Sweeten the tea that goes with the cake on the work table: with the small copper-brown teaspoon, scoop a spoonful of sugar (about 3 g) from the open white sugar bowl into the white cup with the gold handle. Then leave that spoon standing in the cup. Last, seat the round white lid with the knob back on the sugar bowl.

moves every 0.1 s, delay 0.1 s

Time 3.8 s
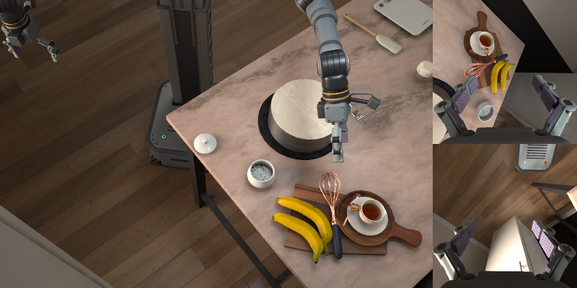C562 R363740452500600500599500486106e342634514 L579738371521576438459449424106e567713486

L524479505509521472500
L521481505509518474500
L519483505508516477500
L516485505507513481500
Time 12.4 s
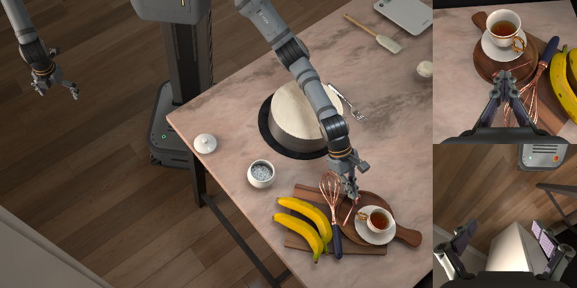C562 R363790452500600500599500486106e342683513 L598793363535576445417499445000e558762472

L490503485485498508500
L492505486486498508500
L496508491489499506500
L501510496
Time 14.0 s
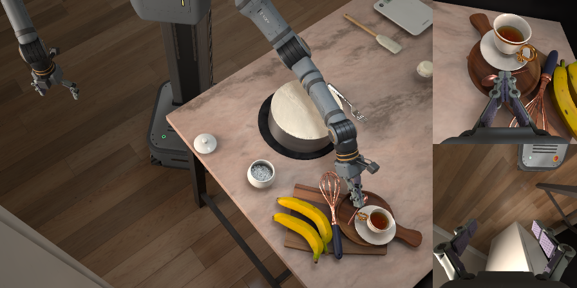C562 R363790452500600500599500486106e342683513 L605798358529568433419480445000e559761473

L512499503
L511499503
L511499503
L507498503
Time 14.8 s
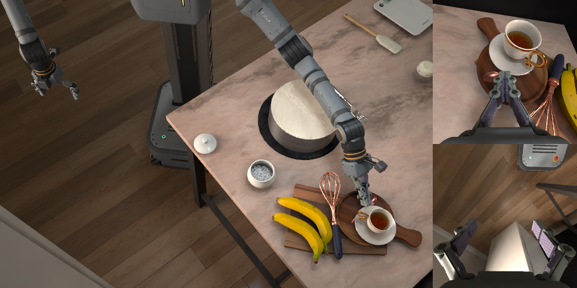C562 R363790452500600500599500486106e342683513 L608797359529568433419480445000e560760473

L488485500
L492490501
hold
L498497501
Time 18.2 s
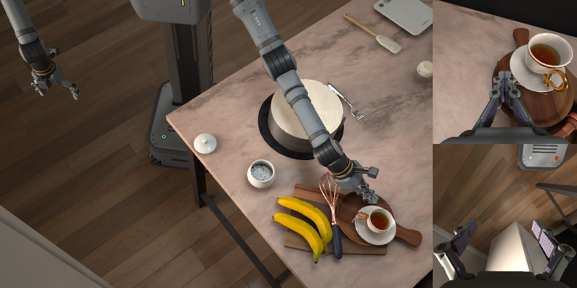C562 R363790452500600500599500486106e342683514 L614798361568564464454500411000e545755457

L499505502
L499498502
hold
hold
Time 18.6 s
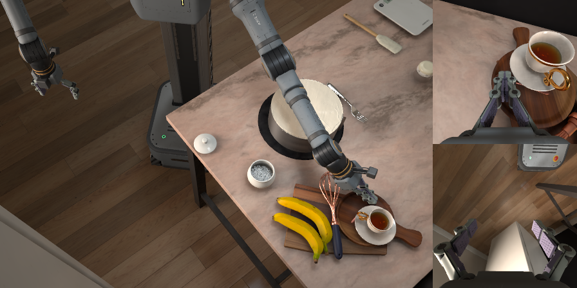C562 R363790452500600500599500486106e342683513 L614798361568564464454500411000e545755457

hold
hold
hold
L500499502
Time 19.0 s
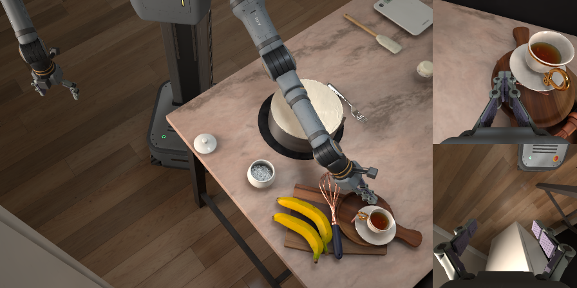C562 R363790452500600500599500486106e342683513 L614798361568564464454500411000e545755457

L501499503
L501500503500504500500
L501500504501509500500
L501500504501515500500
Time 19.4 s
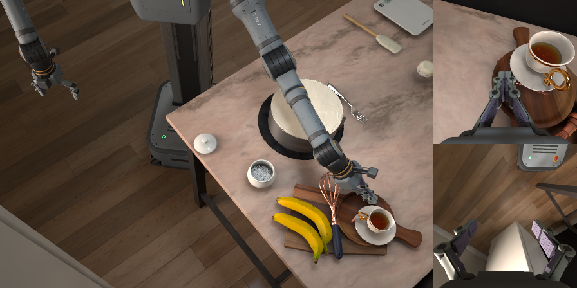C562 R363790452500600500599500486106e342683514 L614798361568564464453500412000e546755457

L501500505500519500500
L501500504500521500500
L501500504500522500500
L501500503500522500500
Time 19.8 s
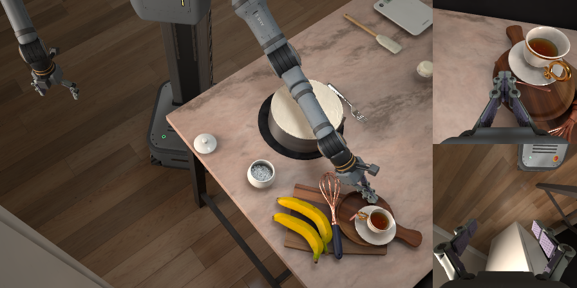C562 R363790452500600500599500486106e342683514 L614798362559564451436500423000e553762468

L501500503500522500500
L501500503500521500500
L501499503500520500500
L501498503500516500500
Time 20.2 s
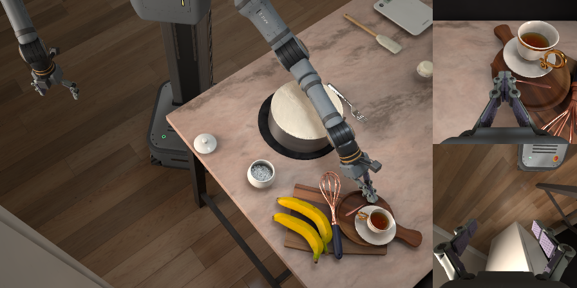C562 R363790452500600500599500486106e342683513 L614799362546564438420500440000e560762474

L501497503500511500500
L500492503
L499487504
L497484506
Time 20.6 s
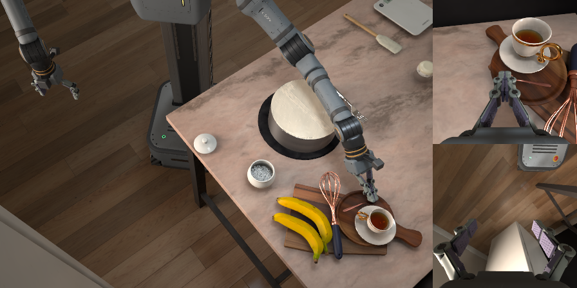C562 R363790452500600500599500486106e342683513 L615798363538564433413500450000e562761477

L496485507
L497489506
hold
hold
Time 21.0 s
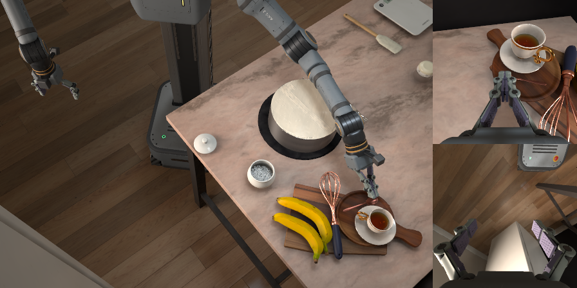C562 R363790452500600500599500486106e342683513 L614794364538564433413500451000e565760479

hold
hold
L500499501501498501500
L500501500501496501500
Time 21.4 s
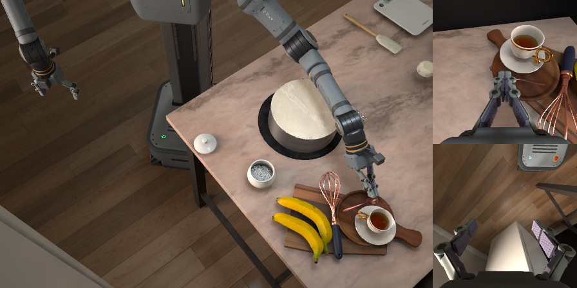C562 R363790452500600500599500486106e342683513 L614794364538564433413500451000e565760479

L501503498502492502500
L501504496503488502500
L501504494503486502500
L501504494503486502500
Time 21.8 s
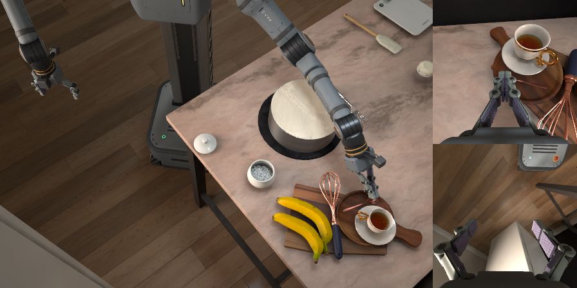C562 R363790452500600500599500486106e342683513 L615795363542567438418500443000e562760476

L500503496503487502500
L500502497502490501500
hold
L500499500501497500500
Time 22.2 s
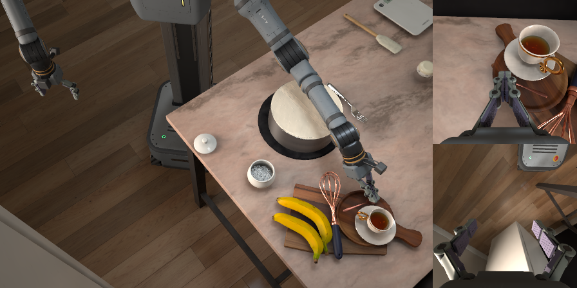C562 R363790452500600500599500486106e342683513 L615796361549569447426500432000e556758467

hold
hold
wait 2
L499500502
L499502502
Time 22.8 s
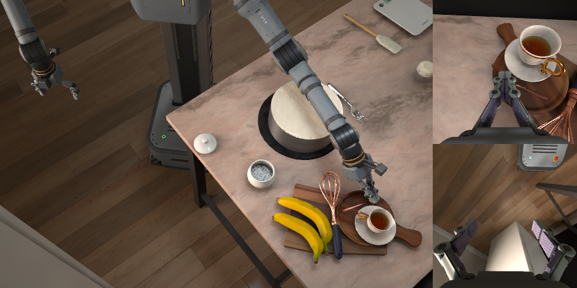C562 R363790452500600500599500486106e342683514 L615796361549570448427500432000e555758466

L499505502
L500506502
L500507502
L500506501
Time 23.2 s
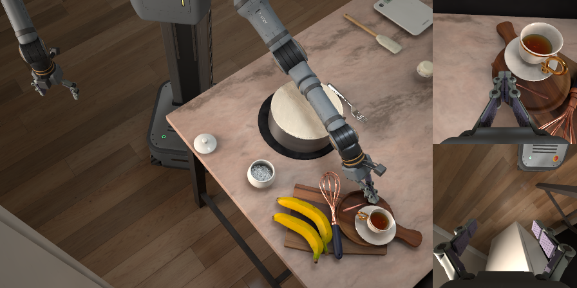C562 R363790452500600500599500486106e342683513 L615798361549570448427500432000e555758466

L499506502
L499498501
hold
hold
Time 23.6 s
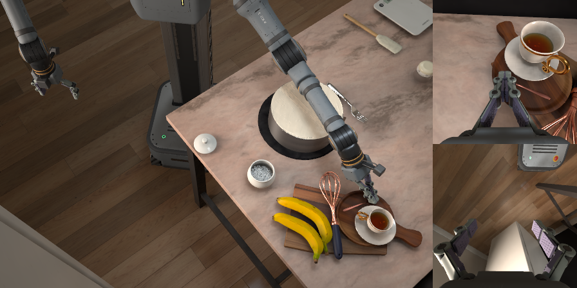C562 R363790452500600500599500486106e342683513 L615798361550569447427500432000e555758466

L500499501
hold
hold
hold
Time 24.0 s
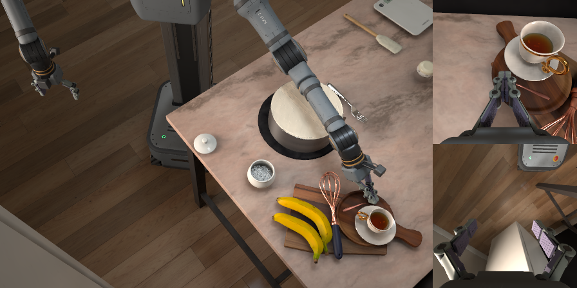C562 R363790452500600500599500486106e342683513 L615798361549570448427500432000e555758466

L499500502499500500500
L499500502499502500500
L499500502499504500500
L499500502500508500500
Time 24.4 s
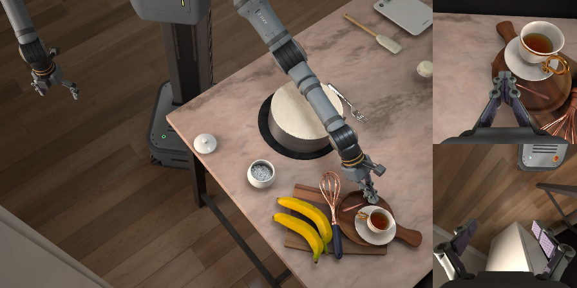C562 R363790452500600500599500486106e342683513 L615798361549569447427500432000e555759467

L500500501500512500500
L500500501500513500500
L500500501500512500500
L500499501500508500500
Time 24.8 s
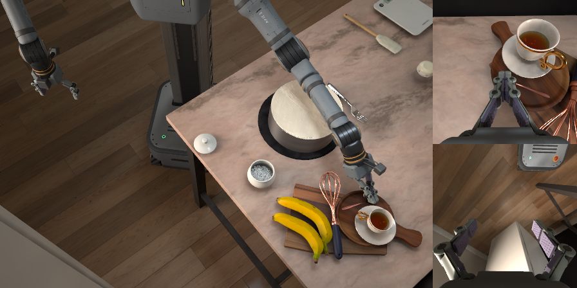C562 R363790452500600500599500486106e342683513 L615798362543569442420500440000e558759469

L500497502
L499492503
L498487504
L497484505
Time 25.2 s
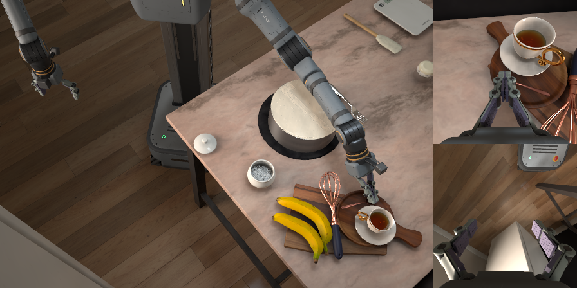C562 R363790452500600500599500486106e342683513 L615798362539569439416500446000e559759471

L496485507
L497489506
L498493504
hold
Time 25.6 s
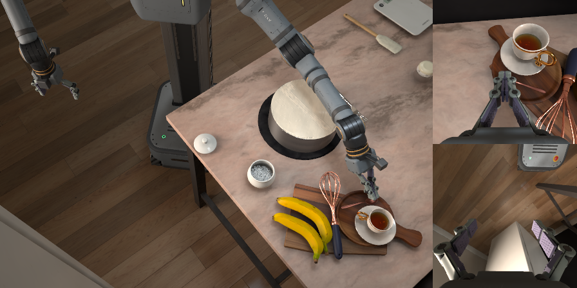C562 R363790452500600500599500486106e342683513 L614794363539569439416500446000e562759474

hold
hold
L498499501499498501514
L496498501498494501500
L493499500496488502500
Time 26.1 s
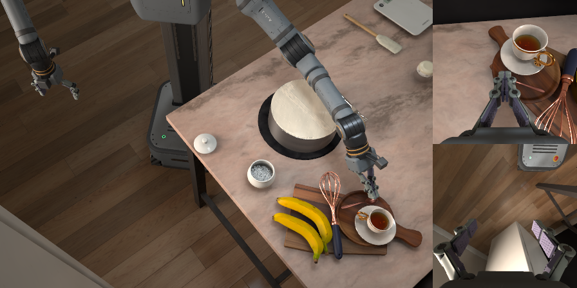C562 R363790452500600500599500486106e342683513 L614793363539569439416499445000e562759474

L491499499495483503500
L490499498493480503500
L489498498493478503500
L489498499493478503500
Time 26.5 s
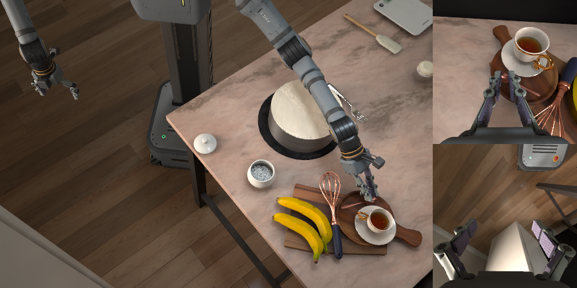C562 R363790452500600500599500486106e342683513 L611794363548567443428493431014e558762472

L488498499493478504500
L488499499493478504500
L489499499493477504500
L489500499493477504500
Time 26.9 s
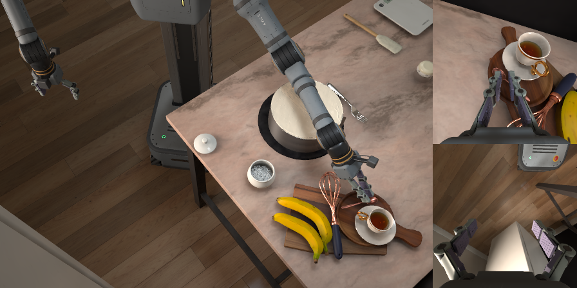C562 R363790452500600500599500486106e342683513 L608794362557566450444486418014e554763469

L489499499493477504500
L488499499493477503500
L488499499493478503500
L489499499493479503500
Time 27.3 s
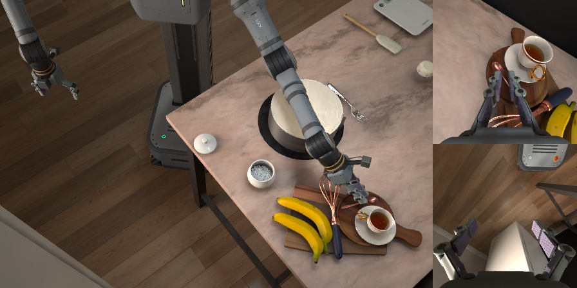C562 R363790452500600500599500486106e342683513 L605794361566565462470476408014e545761461

L492500499494481503500
L498502499495486502500
L505503500497491501500
L508503501
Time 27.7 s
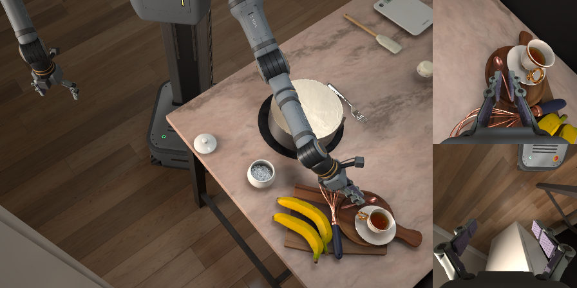C562 R363790452500600500599500486106e342683514 L602794360570565471488470405014e540758456

L508503502
L505502502
hold
hold
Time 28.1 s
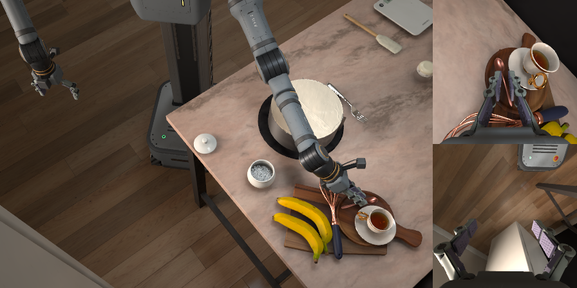C562 R363790452500600500599500486106e342683514 L605796360571565472492469405014e540754454

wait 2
L500499502
L499502503
L499504503
L499506503
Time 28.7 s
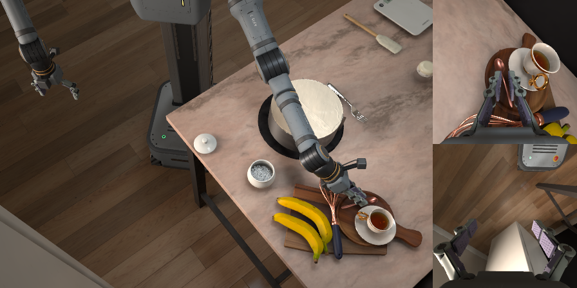C562 R363790452500600500599500486106e342683514 L605796360571565472492469405014e540754454

L499506502
L499506502
L499504501
L499499502
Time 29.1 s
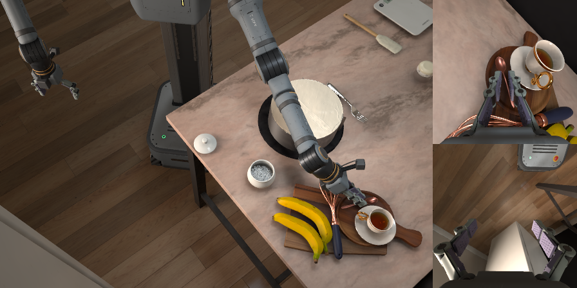C562 R363790452500600500599500486106e342683514 L605798360572564472491469405014e539754454

hold
hold
hold
hold
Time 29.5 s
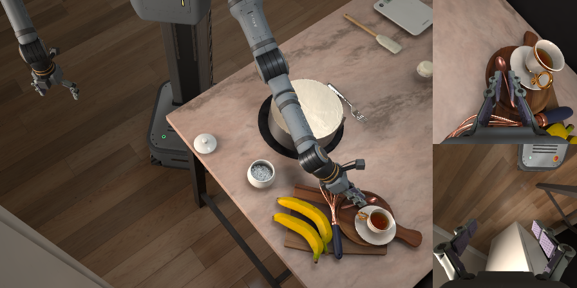C562 R363790452500600500599500486106e342683513 L605798360571564472492469405014e539755454

hold
L500499500500499501500
L499500499
L499502498
L499504499
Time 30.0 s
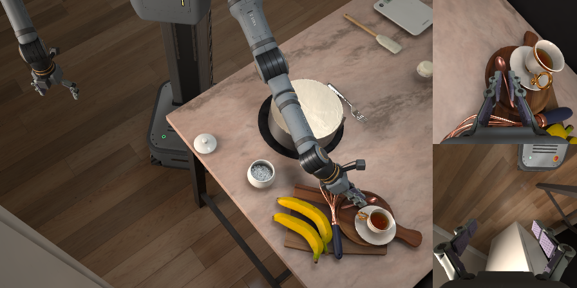C562 R363790452500600500599500486106e342683514 L605798360571565473493469405014e539752452

hold
hold
hold
L500504501500501501486
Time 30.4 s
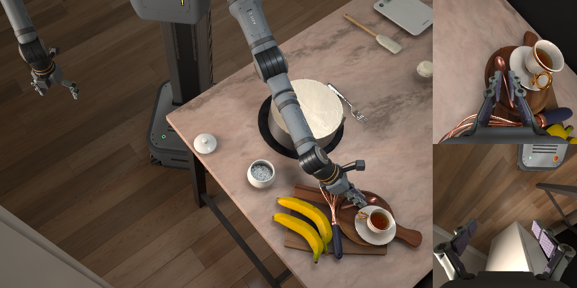C562 R363790452500600500599500486106e342683513 L605798360572565473493469405014e538750451

hold
hold
hold
hold
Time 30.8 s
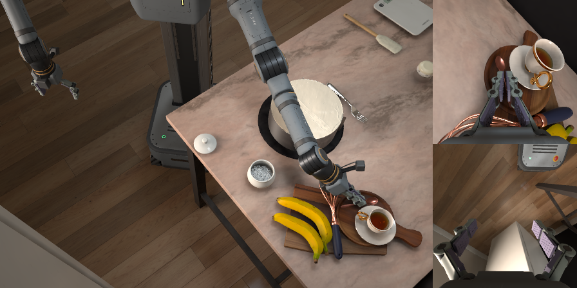C562 R363790452500600500599500486106e342683513 L605798360571565473492469405003e538751452

L499503503
L499503503
hold
hold
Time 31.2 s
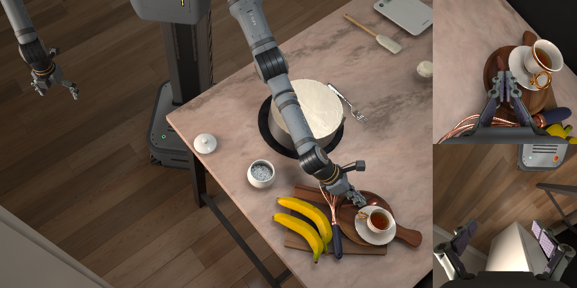C562 R363790452500600500599500486106e342683513 L605798359571564472492468406002e539751452

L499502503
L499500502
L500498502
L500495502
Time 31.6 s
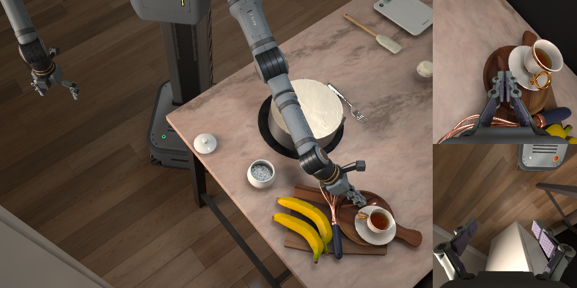C562 R363790452500600500599500486106e342683513 L605798359571565472492468406002e539751452

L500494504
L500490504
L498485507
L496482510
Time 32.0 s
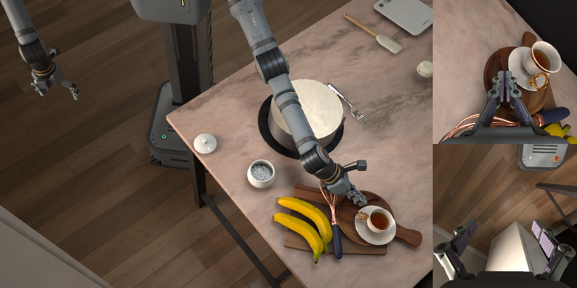C562 R363790452500600500599500486106e342683514 L605796360571565473492469405003e539753453

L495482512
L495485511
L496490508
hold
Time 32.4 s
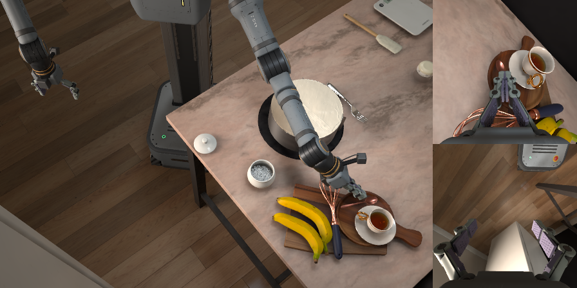C562 R363790452500600500599500486106e342683514 L603791363571565473492469405000e542758457

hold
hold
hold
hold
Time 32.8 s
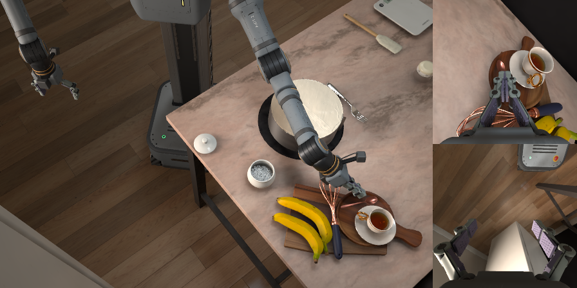C562 R363790452500600500599500486106e342683514 L603791363571565473492469405000e542758457

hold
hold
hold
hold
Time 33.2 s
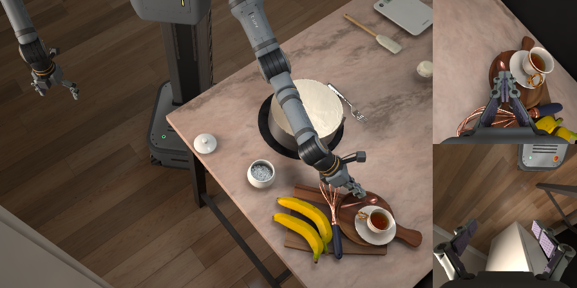C562 R363790452500600500599500486106e342683514 L603791363571565473492469405000e542758457

L500500501499500500513
L501502500499499500500
L502504499498498500500
L503506497497498500500
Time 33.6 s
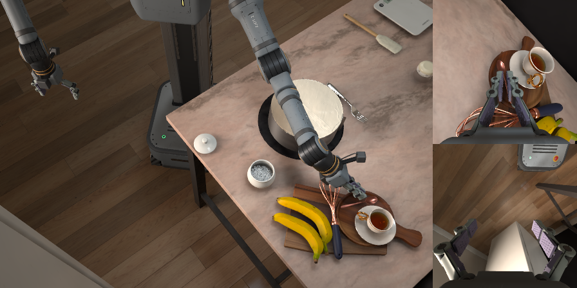C562 R363790452500600500599500486106e342683514 L603791363571565473493468405012e542758457

L503508497497498500500
L504509497497498499500
L503508498
L502506499
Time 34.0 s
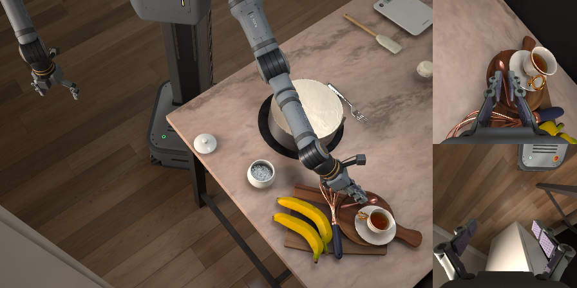C562 R363790452500600500599500486106e342683514 L605795361572564473495465406013e540756455

L501503500
hold
hold
hold
